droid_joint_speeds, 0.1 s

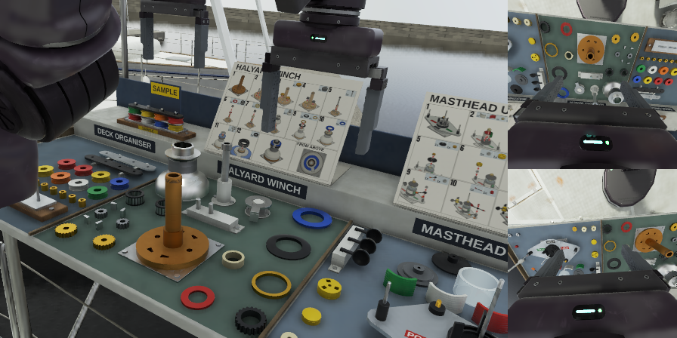R joints 26 142 -10 126 -77 50 116, 291 -403 373, 0 0 -100, 0 100 0, 110. L joints 161 -8 -135 89 -25 70 -159, 438 -60 411, 0 0 -100, 0 100 0, 110. Torso joints 798. Base. Camera -148 -561 501, 82 44 -37, 50 -86 8

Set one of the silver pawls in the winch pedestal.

[0.07, -0.04, -0.09, -0.01, 0.04, -0.01, -0.19, 0.00, 0.01, 0.02, 0.00, 0.02, 0.00, -0.01, 0.00, 0.00, 0.000, 0.000, 0.000, 0.00]
